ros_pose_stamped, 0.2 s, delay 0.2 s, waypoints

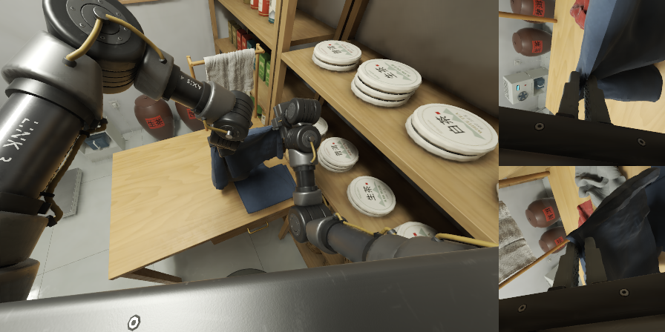R 656 -161 1138, 61 18 -77, -74 -21 -64, 9. L 594 54 1136, 62 18 -77, -74 -21 -64, 8. Base. Head -6 54. Camera 123 -7 1627, 58 -6 -81, -10 -100 0
right_pose: {position: {x: 0.6560, y: -0.1615, z: 1.1382}, orientation: {x: -0.752, y: 0.565, z: -0.204, w: 0.272}}
right_gripper: {position: 0.0095}
left_pose: {position: {x: 0.5936, y: 0.0540, z: 1.1364}, orientation: {x: -0.749, y: 0.567, z: -0.205, w: 0.273}}
left_gripper: {position: 0.0083}
base: {forward: 0.0000, left: 0.0000, turn_left: 0.000}
head: {pan: -0.098, tilt: 0.949}

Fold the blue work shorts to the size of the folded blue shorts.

right_pose: {position: {x: 0.6766, y: -0.1645, z: 1.1403}, orientation: {x: -0.752, y: 0.564, z: -0.204, w: 0.273}}
right_gripper: {position: 0.0057}
left_pose: {position: {x: 0.6145, y: 0.0513, z: 1.1389}, orientation: {x: -0.752, y: 0.565, z: -0.203, w: 0.273}}
left_gripper: {position: 0.0052}
base: {forward: -0.0003, left: 0.0000, turn_left: 0.000}
head: {pan: -0.098, tilt: 0.943}
